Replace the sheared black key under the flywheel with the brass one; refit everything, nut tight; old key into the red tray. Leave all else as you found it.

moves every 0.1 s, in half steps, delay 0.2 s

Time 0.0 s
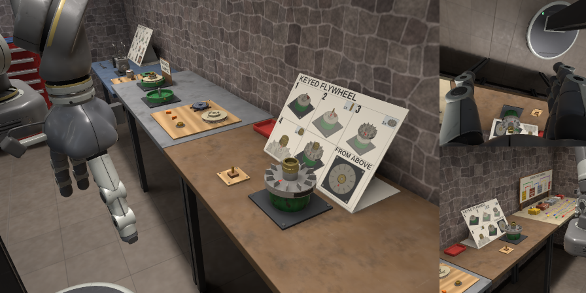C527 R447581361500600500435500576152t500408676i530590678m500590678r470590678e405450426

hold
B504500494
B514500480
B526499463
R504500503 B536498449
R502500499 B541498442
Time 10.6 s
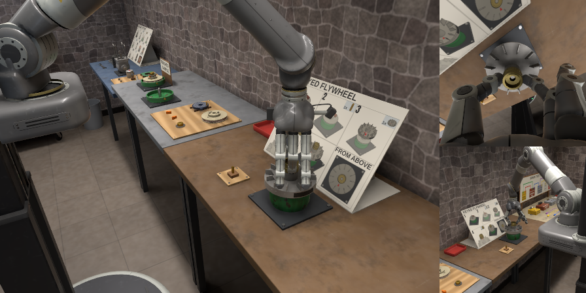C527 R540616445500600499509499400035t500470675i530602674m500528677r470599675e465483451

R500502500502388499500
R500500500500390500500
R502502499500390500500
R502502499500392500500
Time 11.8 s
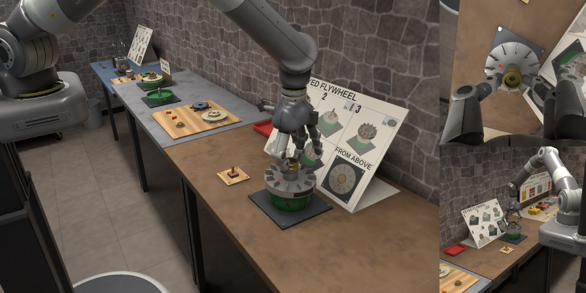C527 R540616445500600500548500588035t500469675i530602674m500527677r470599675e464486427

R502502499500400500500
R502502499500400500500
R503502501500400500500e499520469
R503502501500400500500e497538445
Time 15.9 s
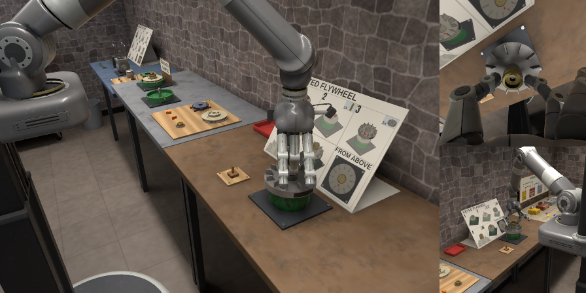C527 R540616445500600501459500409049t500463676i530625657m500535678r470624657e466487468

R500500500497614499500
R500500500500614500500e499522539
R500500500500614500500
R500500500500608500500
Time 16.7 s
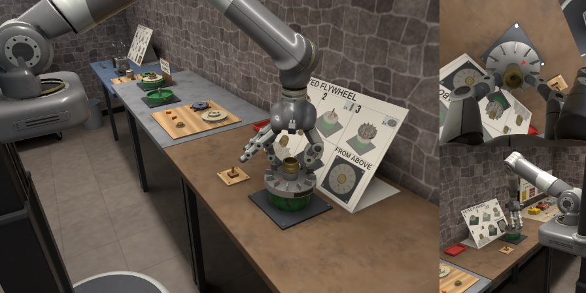C527 R540616445500600500410500543047t500464676i530625657m500534678r470624657e465497486

R500500500500504500500t500517494i500495505m500473490r500493506
Rt500526490i500493506m500460483r500492506
Rt500526490i500492507m500461483r500492506
Rt500527490i500492506m500460482r500492506
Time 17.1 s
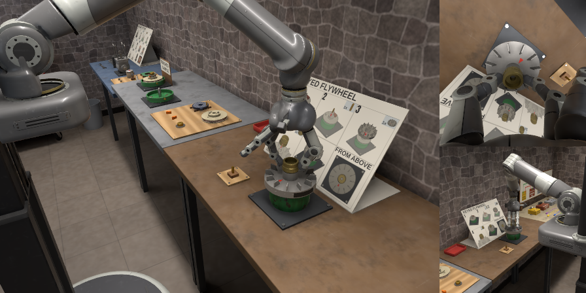C527 R540616445500600500413500549037t500469675i530620661m500529677r470619662e465497487

R500498500500484500500i500492506r500492505
R499498498500440500500i500493505r500492505
R499498498500400500500r500492505
R499498498500386500500r500492505
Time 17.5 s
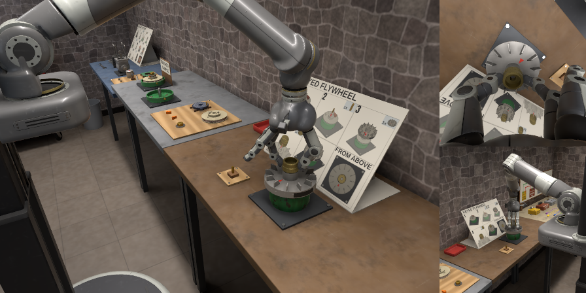C527 R540616445500600500405500530036t500470675i530608670m500529677r470609669e465496485

R499498498500384500500i500501499r500492505
R501498497500386500500r500491504
R501498497500386500500
R501498497500384500500
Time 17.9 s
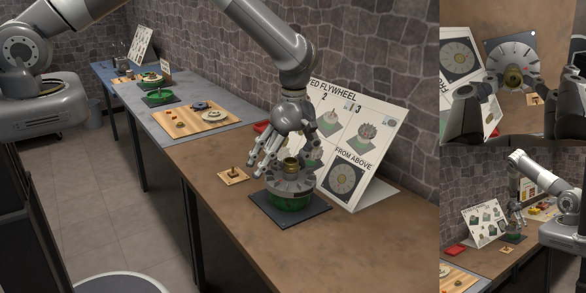C527 R540616445500600500416500445036t500470675i530604673m500529677r470599674e466489476

R501498497500384500500e501480444
R503498498500386500500
R503498498500386500500
R503498498500384500500
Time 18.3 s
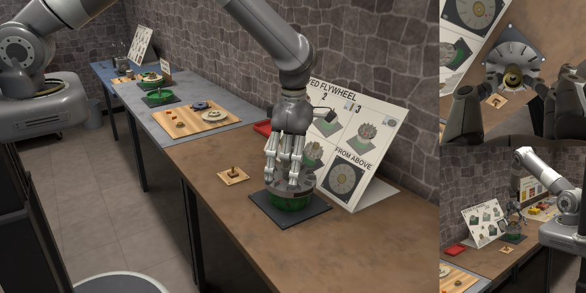C527 R540616445500600500490500400036t500470675i530603673m500529677r470595676e465485465

R503498498500384500500
R503498498500386500500
R504498500502386499500
R504498500502384499500
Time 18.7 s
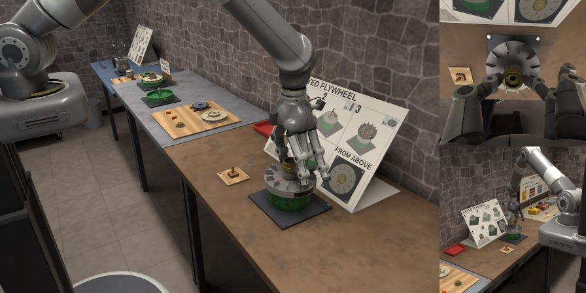C527 R540616445500600499572500430036t500470675i530603673m500529677r470595676e465483455

R503498501500384500500
R503498501500384500500
R503498501500386500500
R503498501500388500500
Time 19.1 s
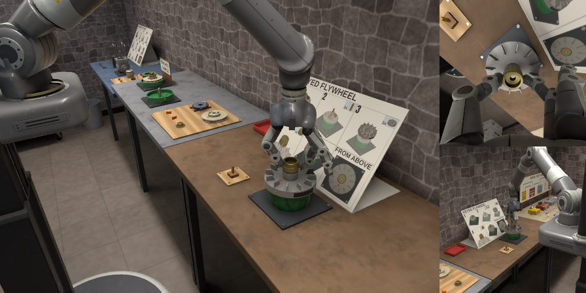C527 R540616445500600500599500513036t500470675i530603673m500529677r470595676e465483445

R504498503500390500500
R501498502500392500500
R501498502500392500500
R501498502501392502500
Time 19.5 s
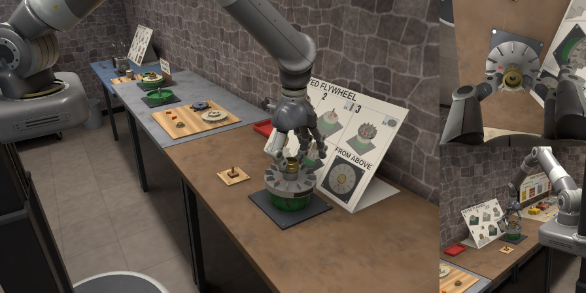C527 R540616445500600500563500577036t500470675i530603673m500529677r470595676e464483437

R501498502501394502500
R501498502500396500500
R499498503502396499500
R500498500502396499500
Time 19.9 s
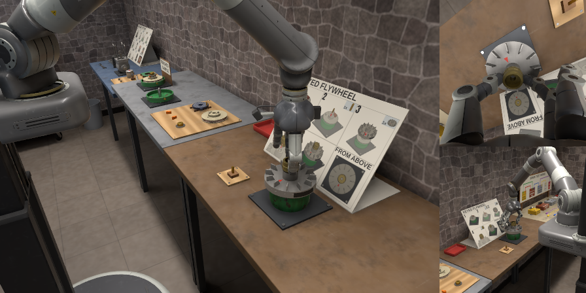C527 R540616445500600500486500599036t500470675i530603673m500529677r470595676e464486430

R498500501500394500500e497524445
R498500501500402500500e496532436
R500498500500420500500
R500498500500442500500t500515495i500503498m500477492
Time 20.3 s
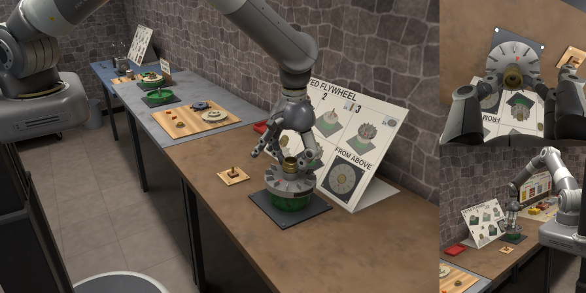C527 R540616445500600500414500550036t500470675i530603673m500529677r470595676e463490419

R500500500500468500500t500501500i500501500m500497500
R500498500500488500500t500499500m500501500e500506491
Rt500497500m500502500
R500500500500500500500t500497500i500501500m500502500
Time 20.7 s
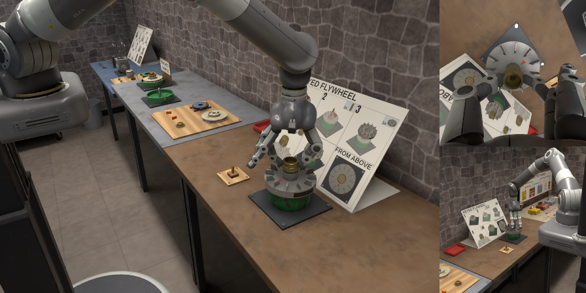C527 R540616445500600500403500523039t500468676i530603674m500531678r470595676e463492417

Rt500497500i500498501
Rt500497500i500502499m500502500r500504498
R497502499500520500500m500501500e501488518
R497502499500560500500i500507496r500505498e503472546
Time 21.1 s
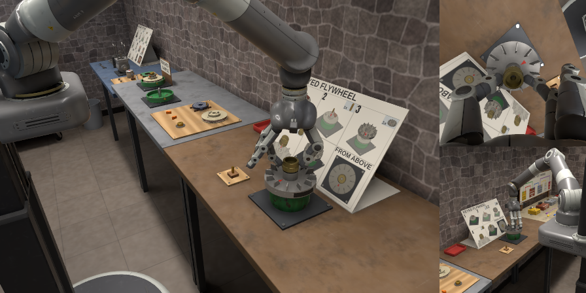C527 R540616445500600500403500523045t500465675i530601675m500533678r470596675e463492416

R501498502500590500500t500499500i500513491r500515492
R501498502500602500500t500499500m500501500r500519489
R500500500500604500500i500515489r500518488
R502498499500604500500i500510492r500512491
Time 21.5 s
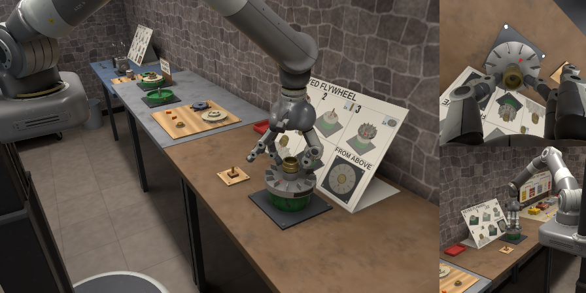C527 R540616445500600500433500575047t500464676i530611668m500534678r470610668e464487425

R501498502500604500500t500499500i500509493r500508494
R498500501500606500500i500505496r500505496
R499500498500608500500i500505495r500502498
R500498500500610500500
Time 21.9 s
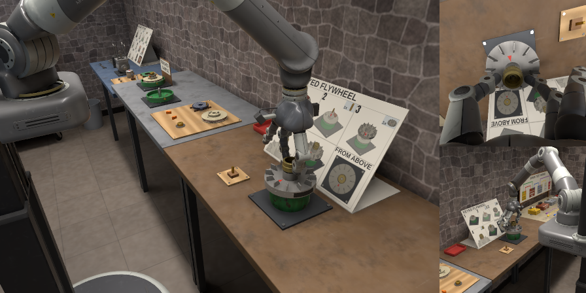C527 R540616445500600500509500600048t500463676i530621660m500535678r470624658e464485432

R501500502500610500500i500503497r500501499
R500500500500608500500i500503497r500504496
R499500498500608500500i500503497
R499500498500610500500i500503497r500504496
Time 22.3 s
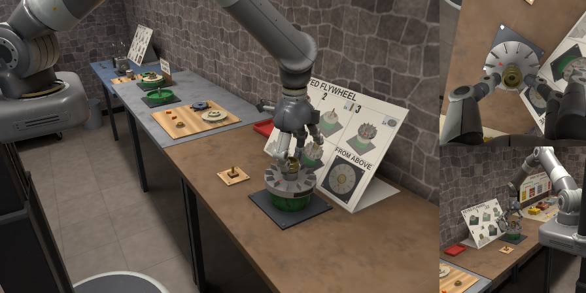C527 R540616445500600500581500559048t500463676i530621661m500535678r470622660e465483440

R500500500500612500500i500503497
R501498502500614500500i500503497
R500498500500614500500
R499500498500614500500i500503497
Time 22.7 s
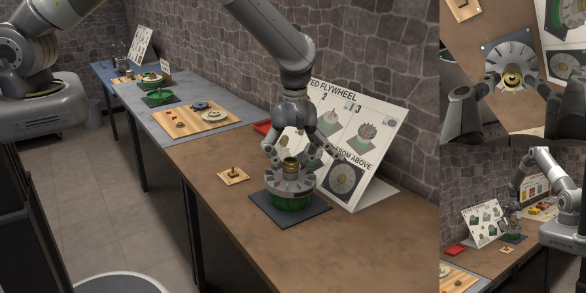C527 R540616445500600500597500476048t500463676i530618662m500535678r470622659e465483449

R500500500500614500500i500503497
R500500500500616500500
R498500501500616500500
R498500501500614500500
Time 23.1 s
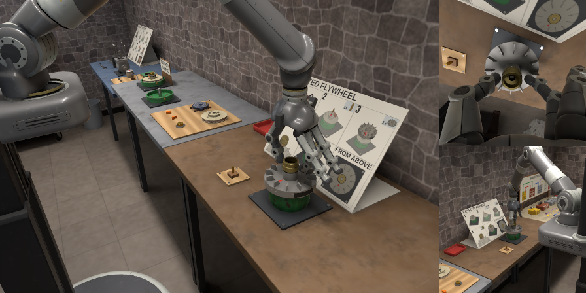C527 R540616445500600500552500414048t500463676i530616664m500535678r470622659e465484458

R500500500498614501500i500506495
R500502500498614501500
R500502500499614498500
R498500501499614498500i500505496
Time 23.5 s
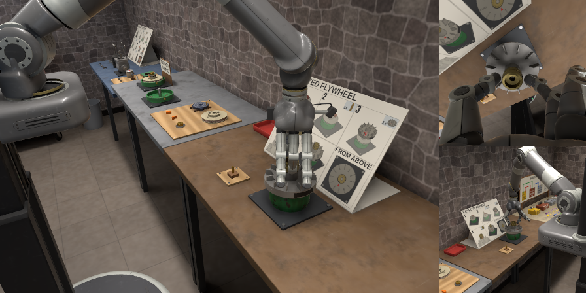C527 R540616445500600500465500406048t500463676i530616664m500535678r470622659e466487469

R498498501500614500500i500505496
R498500501500614500500i500505496
R500502500498614501500i500504496
R500502500498606501500
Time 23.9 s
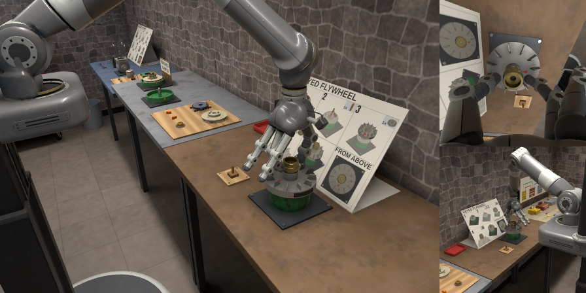C527 R540616445500600500405500468048t500463676i530621660m500535678r470622659e465491479

R500500500500586500500
R500500500500560500500t500507500m500493500r500503497
R500500500500532500500t500511500m500488500
R500500500500510500500t500504500m500497500
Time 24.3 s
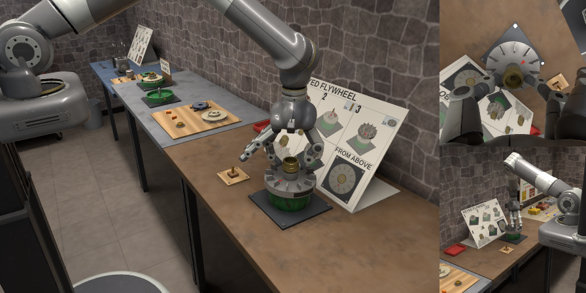C527 R540616445500600500410500545046t500464676i530624657m500534678r470622659e465497487

R499500498500502500500t500504499i500498502m500491497r500502498
Rt500514495i500494505m500475490r500499501
Rt500524491i500493506m500461483r500495504
Rt500525491i500492506m500461483r500493506
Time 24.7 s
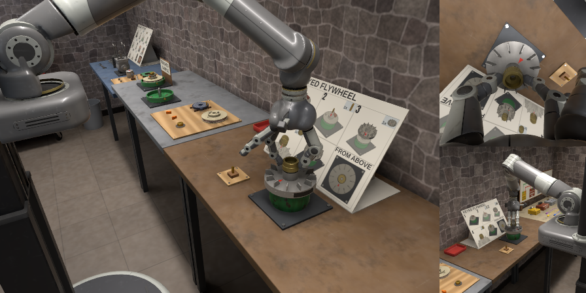C527 R540616445500600500413500549038t500468676i530622659m500530678r470620661e465498487

R502500499500478500500t500527490i500492506m500460482r500492506
R502500499500430500500i500492506m500460482r500492506e501474469
R500500500500396500500i500492505r500493505
R501500497500384500500i500492505
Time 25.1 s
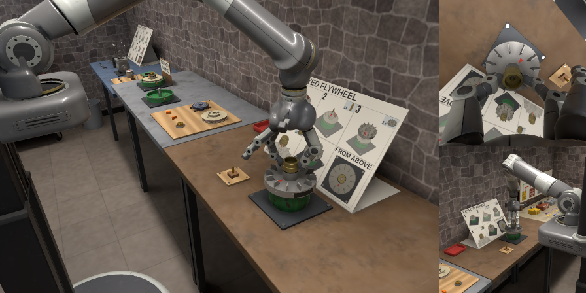C527 R540616445500600500407500536036t500470675i530614665m500529677r470613667e465495485

R501498497500384500500i500492505r500498501
R502498499500384500500i500492505
R502500499500384500500i500492504r500499500
R502500499500386500500i500494503r500496502
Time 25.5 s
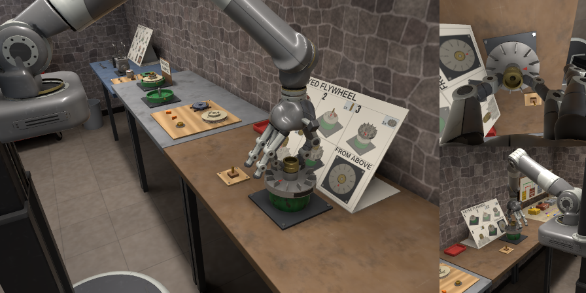C527 R540616445500600500419500441036t500470675i530603672m500529677r470607671e465489475

R502500499500386500500i500495502r500495503
R502500499500384500500i500496502r500494503
R503500498500384500500
R503500498500384500500
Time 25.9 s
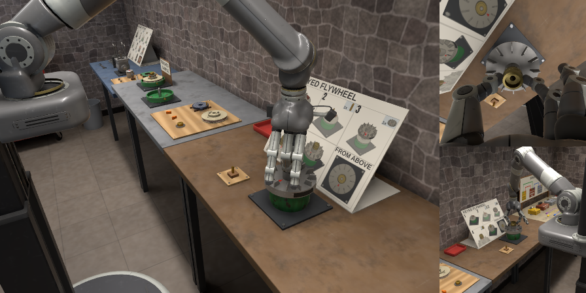C527 R540616445500600500484500401036t500470675i530597675m500529677r470604673e465485465

R503500498500384500500r500496502
R503500501500386500500
R503500501500386500500
R503500501500386500500
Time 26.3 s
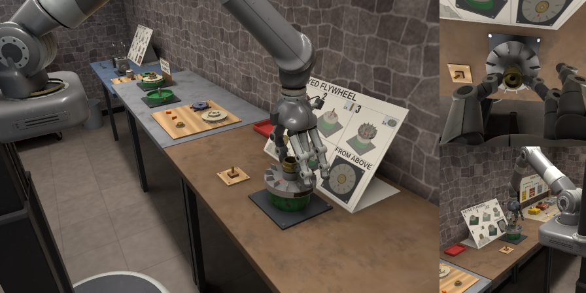C527 R540616445500600500567500426036t500470675i530595676m500529677r470599675e465483455

R503500501500384500500
R503500501500384500500e498502451
R503500501500386500500
R503500501500388500500
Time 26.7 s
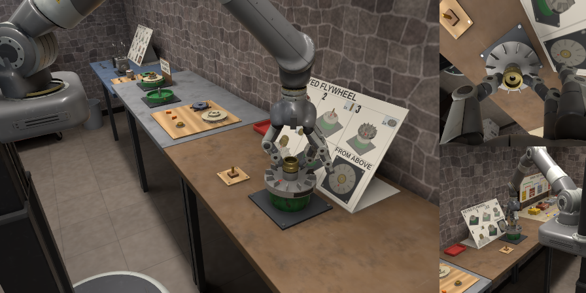C527 R540616445500600500599500517036t500470675i530595676m500529677r470597676e465482445

R501500502500390500500
R501500502500390500500
R501500502501392502500
R501500502501394502500
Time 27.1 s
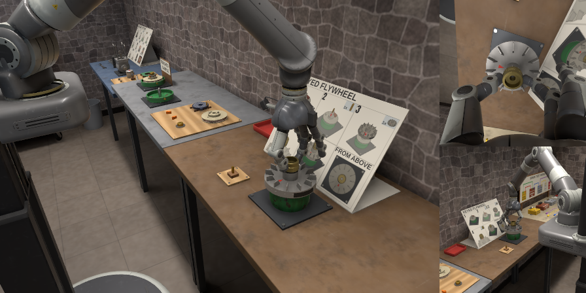C527 R540616445500600499560500580036t500470675i530595676m500529677r470597676e464483437

R501500502502394499500
R500500500502394499500
R500500500500396500500
R500500500500396500500
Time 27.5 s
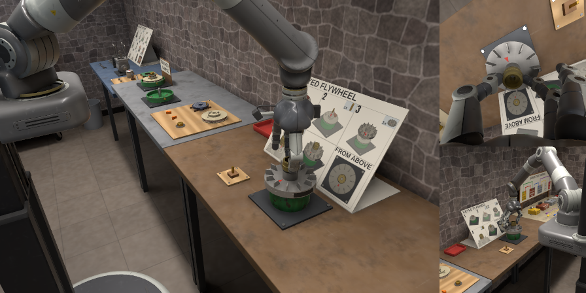C527 R540615445500600500471500596036t500470675i530595676m500529677r470597676e464485429

R498500501500396500500e497526442
R500500500500406500500e496534436
R502500499500422500500t500525491m500462484r500499500
R500500500500446500500t500512496m500480494
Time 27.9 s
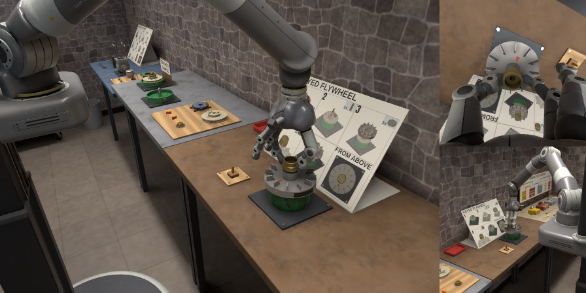C527 R540616445500600500412500548036t500470675i530595676m500529677r470597676e463490419

R500500500500472500500t500499500m500499500r500501500
R500500500501490502500t500498500m500501500r500501500
Rt500497500m500502500
R500500500t500496500m500502500
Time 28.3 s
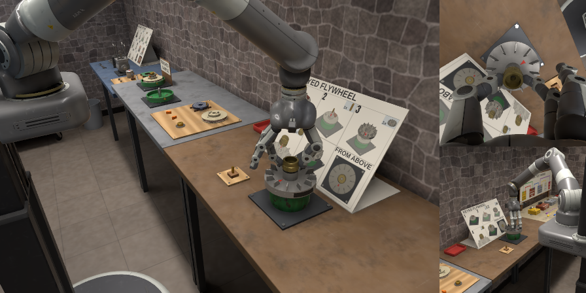C527 R540615445500600500403500523039t500469675i530595676m500531678r470597676e463491417

hold
Rt500498500m500501499
R498500501500528500500i500504498r500503498e502486520
R498500501500568500500t500499500i500516491m500501500r500515491e504472548
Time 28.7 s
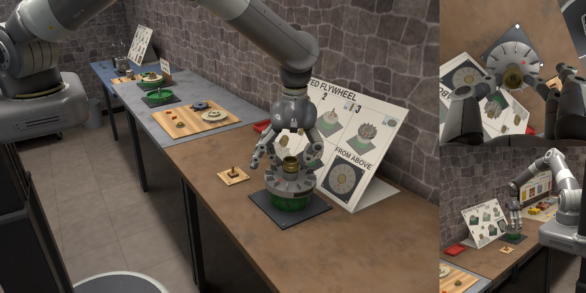C527 R540615445500600500403500523045t500465675i530595676m500533678r470597676e463492417

R501500502499594498500i500520488m500502501r500517490
R501498502499602498500t500498501i500516490r500516490
R499500498500604500500i500514490r500514489
R499500498500606500500i500510492r500510492
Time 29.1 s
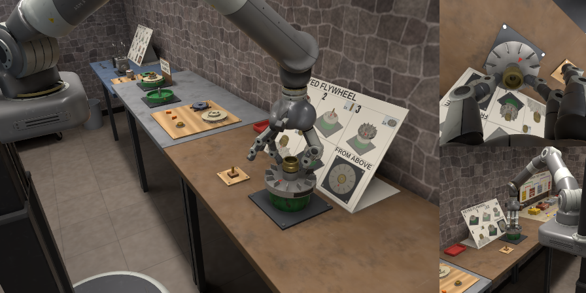C527 R540616445500600500429500570047t500464675i530611668m500534678r470611668e463486426

R500500500500606500500i500508493r500507494
R501498502500606500500i500505496r500504497
R500498500500608500500
R500500500500610500500r500501499
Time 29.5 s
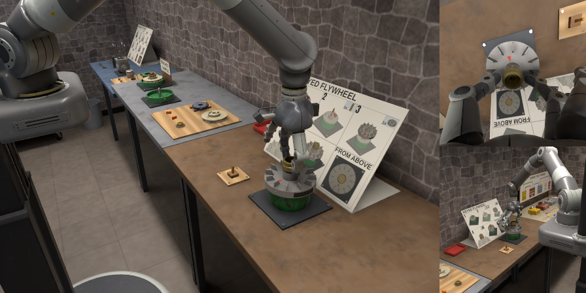C527 R540615445500600500513500599049t500463676i530623658m500535678r470624658e464484433

R500502500500608500500
R500500500500608500500
R500498500500610500500
R500498500500610500500
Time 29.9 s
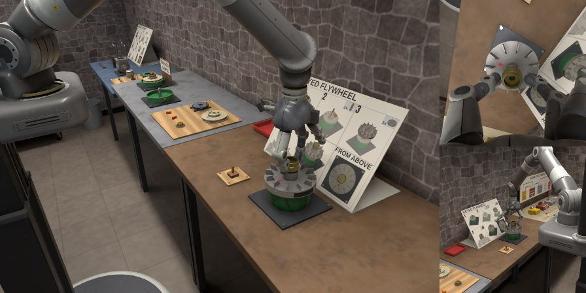C527 R540616445500600500583500555049t500463676i530625657m500535678r470624657e465483441

R500500500500612500500
R500500500500614500500
R500500500500614500500
R500500500500614500500
